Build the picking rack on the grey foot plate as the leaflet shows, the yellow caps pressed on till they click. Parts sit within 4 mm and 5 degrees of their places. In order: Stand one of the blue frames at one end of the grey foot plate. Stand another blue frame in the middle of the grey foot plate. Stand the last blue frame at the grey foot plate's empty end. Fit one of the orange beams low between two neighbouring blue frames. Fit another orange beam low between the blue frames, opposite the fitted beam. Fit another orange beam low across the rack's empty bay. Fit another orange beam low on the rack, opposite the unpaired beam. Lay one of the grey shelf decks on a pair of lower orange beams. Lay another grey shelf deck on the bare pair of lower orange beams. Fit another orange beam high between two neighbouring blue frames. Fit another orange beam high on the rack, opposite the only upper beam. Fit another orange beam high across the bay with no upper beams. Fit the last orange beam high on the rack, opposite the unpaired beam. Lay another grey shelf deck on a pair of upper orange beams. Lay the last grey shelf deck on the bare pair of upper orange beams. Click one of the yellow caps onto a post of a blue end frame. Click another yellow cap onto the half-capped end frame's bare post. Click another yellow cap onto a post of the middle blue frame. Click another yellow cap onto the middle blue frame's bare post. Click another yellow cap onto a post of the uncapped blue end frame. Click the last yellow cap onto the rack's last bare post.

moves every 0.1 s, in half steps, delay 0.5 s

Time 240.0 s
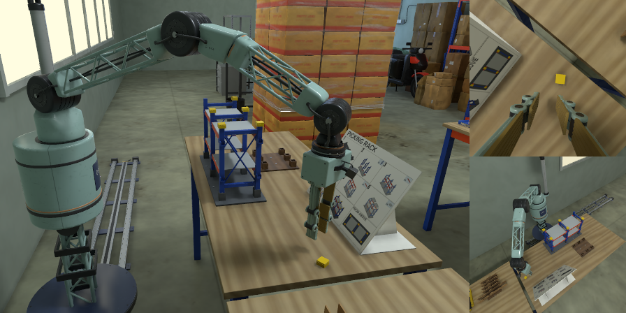C522 R563643467499600501427500431040e467513513

R500500498
hold
hold
R502514502
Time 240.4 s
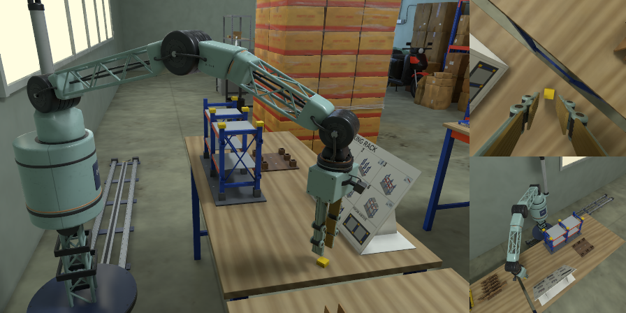C522 R565647456499600501429500430040e467524507

R502530502500498500500
R502542500
R502540500
R502530500
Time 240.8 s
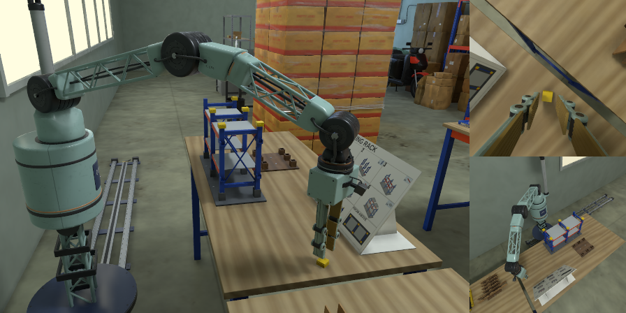C522 R565648455500600500429500429040e467524507

R500520500
hold
R500504500
hold
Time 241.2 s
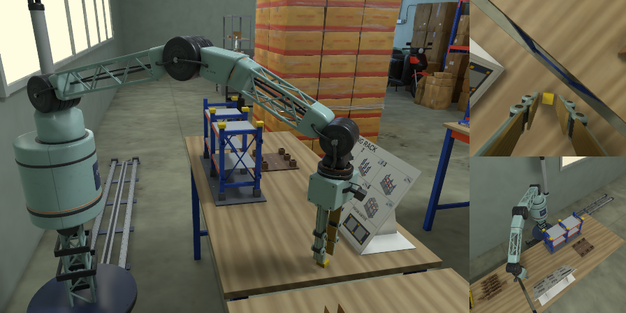C522 R566653455500600500430500429040e468527507

R500500500500500500475
hold
hold
hold
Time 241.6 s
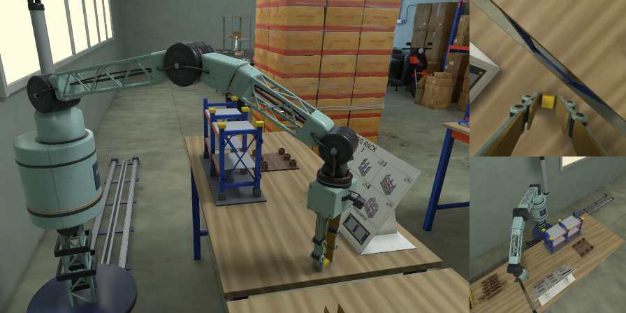C522 R566658455500600500430500429040e469530506

hold
hold
hold
hold
